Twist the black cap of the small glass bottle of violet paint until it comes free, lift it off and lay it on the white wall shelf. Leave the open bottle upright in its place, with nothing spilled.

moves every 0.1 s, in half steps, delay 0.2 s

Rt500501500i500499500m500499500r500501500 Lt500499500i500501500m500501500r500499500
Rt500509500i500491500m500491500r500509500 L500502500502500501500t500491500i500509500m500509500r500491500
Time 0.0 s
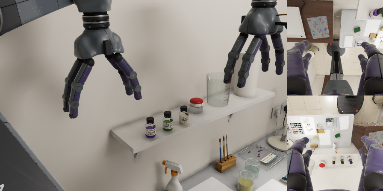C522 R578556420500600500417500444151t522413676i522587676m478587676r478413676e665512363 L474563398500600500583500556152t522588676i522412676m478412676r478588676e450515296

R498504503500502500500t500512500i500488500m500488500r500512500 L503506499503502502500t500488500i500512500m500512500r500488500
R498510508t500511500i500489500m500489500r500511500 L506512501507506504500t500489500i500511500m500511500r500489500
R496516511500504500500t500507499i500490499m500490499r500510499 L511520504512508507500t500493500i500511500m500511500r500489500
R494522517502506501500t500505500i500489500m500489500r500511500 L516530505517510510500t500495500i500511500m500511500r500489500
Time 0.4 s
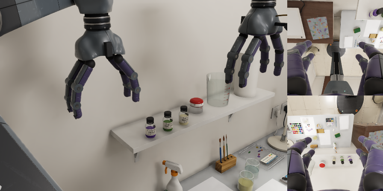C522 R578557421500600500416500445131t522425676i522575676m478575676r478425676e664512363 L475565398498600503584500554132t522576676i522424676m478424676r478576676e449515294

R491528523502508501500t500505500i500489500m500489500r500511500 L519538507522512513500t500495500i500511500m500511500r500489500
R491534527502510501500t500507500i500488500m500488500r500512500 L522546511528516515500t500494500i500511500m500511500r500489500
R488538532503512502500t500508500i500489500m500489500r500511500 L525554513535520516500t500493500i500511500m500511500r500489500
R487542534503514502500t500508500i500489500m500489500r500511500 L528558515538522518500t500492500i500511500m500511500r500489500
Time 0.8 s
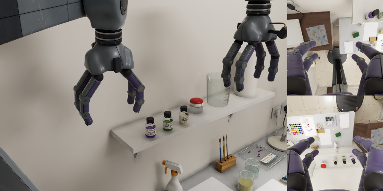C522 R576563426500600501413500450110t522432676i522562676m478562676r478438676e663511365 L479573400490597520589500546111t522568676i522438676m478438676r478562676e446515289

R486542536502514501500t500508500i500488500m500488500r500512500 L529560517539522516500t500491500i500511500m500511500r500488500e484504465
R486542538502512501500t500509500i500495500m500495500r500505500 L528560519541522513500t500491500i500510500m500510500r500490500e485506470
R486542538503512502500t500509500i500495500m500495500r500505500 L526560523540522510500t500491500i500505500m500505500r500495500
R486540538503514502500t500509500i500497500m500497500r500503500 L524558526540522510500t500491500i500503500m500503500r500497500
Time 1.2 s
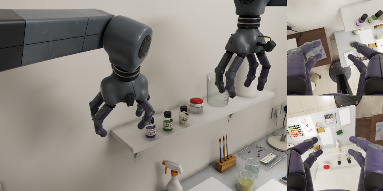C522 R573573434499600502409500459087t522443676i522549676m478549676r478451676e659511369 L485586405484586549595500531087t522557676i522451676m478451676r478548676e442517282

R485540540504514500500t500499500i500498500m500498500r500502500 L523558528542522509500t500491500
R486536538504512500500t500508499i500484498m500484498r500516498 L523554528540520508500t500497500i500509499m500509499r500491499
R487534534503510502500t500504500i500499500m500499500r500501500 L520550528536518505500t500488498i500523496m500523496r500477496e499508513
R488530532503510502500t500505500 L518546529535518504500t500499500i500499500m500499500r500502500e493520519
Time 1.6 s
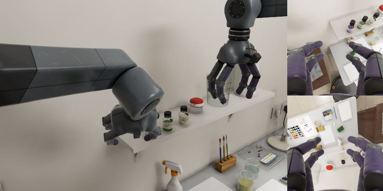C522 R570581443499600504405500469075t522450676i522543676m478543676r478457676e653510374 L490597412489566574599500515073t522547676i522455676m478455676r478544676e440520281

R489528533503510502500 L516542531534518502500t500501500r500509501e474556520
R488528532502510501500 L514542534532516501500e462584521
R486524527502508501500 L508532530528512500500e469574516
R490514517503506499500 L502518520519508500500e482550510
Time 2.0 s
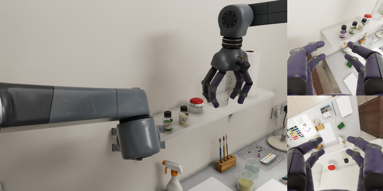C522 R568588450498600505403500476072t522454676i522545676m478545676r478455676e648510378 L495606419499546589600500501070t522545676i522456676m478456676r478544676e435530286

R497506510 L502510513512504500500
R501504505502502501500 L505508508509502501500
R501506505 L505508508507504500500
R498506508502502501500 L503508511507504500500
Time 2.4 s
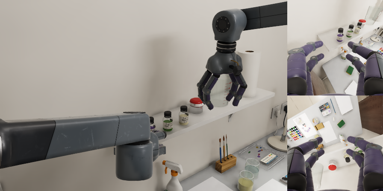C522 R566590453499600507402500479072t522454676i522545676m478545676r478455676e646510380 L496609423503536593600500497072t522546676i522455676m478455676r478545676e433539288

R494508510500504500500 L506510513508504498500e486552501
R494508510 L510510511508506498500e476588490
R495506509500502500500 L501510510507504500500e473608479
R494504506502502501500 L502506508507504500500e480610479
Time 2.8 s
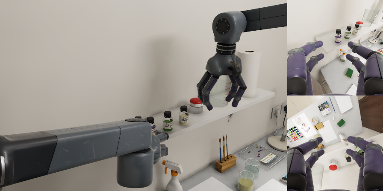C522 R565592456499600507402500481072t522454676i522545676m478545676r478455676e644510381 L499611426507531595600499493072t522546676i522455676m478455676r478545676e429550287

R498504503502502501500e498500503 L512504507508506498500e488612481
R500504504e497502505 L514502508508506498500e497610482
R499506506500502500500e496502507 L502506508507502500500e502606478
R497506510 L488508509507500500500e508600472
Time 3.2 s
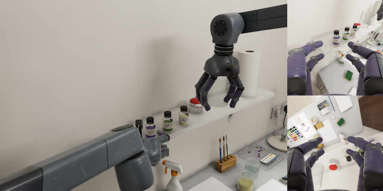C522 R565593457499600507402500482072t522454676i522545676m478545676r478455676e644511382 L500612428510527596599499489072t522546676i522455676m478455676r478545676e427573283

R497504510500502500500 L490508508507502500500e512586477
R496504507 L500506507507504500500e515574483
R497502505502502501500 L505504508507504500500e519568488
R500504504502504501500 L502506508507502500500e520564486
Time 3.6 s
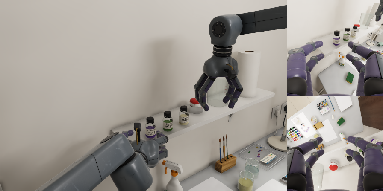C522 R564594459499600507401500484072t522454676i522545676m478545676r478455676e642511383 L499613430511523597599500488072t522546676i522455676m478455676r478545676e429592279

R499508509 L500510512510504499500e525570485
R494510517500504500500 L502514520515506498500e536582487
R489512522501506498500e490514517 L502516527518508497500e542580492
R490512520503506499500e496518519 L502514524515508498500e535560496
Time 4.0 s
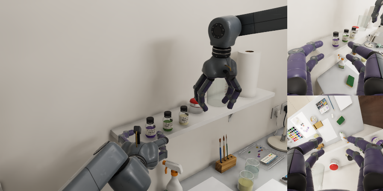C522 R563596461498600508401500486072t522454676i522545676m478545676r478455676e640512384 L499615433515516598599500485072t522546676i522455676m478455676r478545676e435607276

R496510514502504501500e499514513 L503510518511504497500e526540499
R499502509 L505504510508502498500e518526501
R501500503 L502500504504502500500e512516500
Le505508499
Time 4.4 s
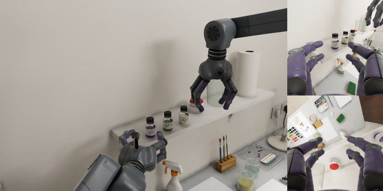C522 R562598465499600509401500489072t522454676i522545676m478545676r478455676e639515387 L500617437519507598598500481072t522546676i522455676m478455676r478545676e440616276

L498500499
R498500499 L500502500501500498500
hold
hold
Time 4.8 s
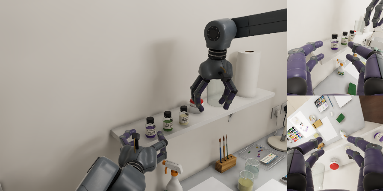C522 R562598465499600509401500489072t522454676i522545676m478545676r478455676e639514387 L500617437519506598598500481072t522546676i522455676m478455676r478545676e441617276

hold
hold
hold
hold
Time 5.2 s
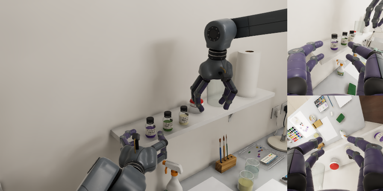C522 R562598465499600509401500489072t522454676i522545676m478545676r478455676e639514387 L500617437519506598598500481072t522546676i522455676m478455676r478545676e442618276

hold
hold
Rt500507500i500492500m500492500r500508500 L501506514t500495500i500505500m500505500r500495500
R499498497t500512500i500488500m500488500r500512500 L500514531e518514525
Rt500512500i500488500m500488500r500512500 L505518550t500495500i500505500m500505500r500495500e529522541
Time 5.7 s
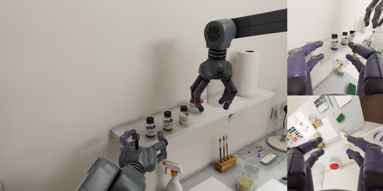C522 R562598465499600509401500489071t522455676i522545676m478545676r478455676e639514387 L500617437519506598598500481072t522546676i522455676m478455676r478545676e442618277

Rt500503499i500495499m500495499r500505499 L510518564t500499500i500501500m500501500r500499500e536522552
Rt500514497i500480495m500480495r500520495 L513512568t500491499i500513498m500513498r500488498e539518556
Rt500502499i500496499m500496499r500504499 L511510563t500497500i500503500m500503500r500497500e536514552
Rt500514497i500481495m500481495r500519495 L510506550t500490498i500513497m500513497r500487497e533510543
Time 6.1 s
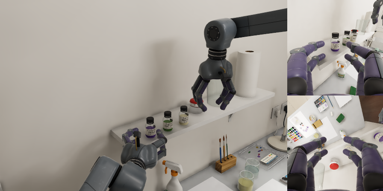C522 R562598464499600509401500489048t522466675i522533676m478533676r478467676e639514387 L502621449520506598598500480062t522540676i522460676m478460676r478540676e449622288

Rt500497501i500506502m500506502r500494502 L506502536t500502501i500496501m500496501r500503501e525506532
Rt500497502 L504502524t500503501m500495501e517504522
Ri500510503m500510503r500490503 L502502515t500505501m500491502r500507502e513504513
Lm500494501r500505501
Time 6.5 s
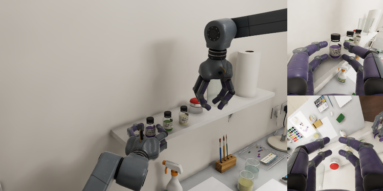C522 R562598464499600509401500489029t522474674i522523674m478523674r478477674e639514387 L504622460520506598598500480049t522534676i522467675m478467675r478533675e454623295

Lm500496501
hold
R500500500 Lt500495500i500505500m500503500r500496500
Lm500505500r500495500
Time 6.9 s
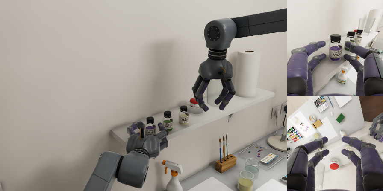C522 R562598464499600509401500489040t522471676i522529676m478529676r478471676e639514387 L504622461519506598598500481056t522538676i522463676m478461677r478538676e455623296

Lt500495500i500505500m500506500r500494500
Lt500495500i500505500m500506500r500494500
Lt500495500i500505500m500506500r500494500
L500502500t500495500i500505500m500507499r500494499
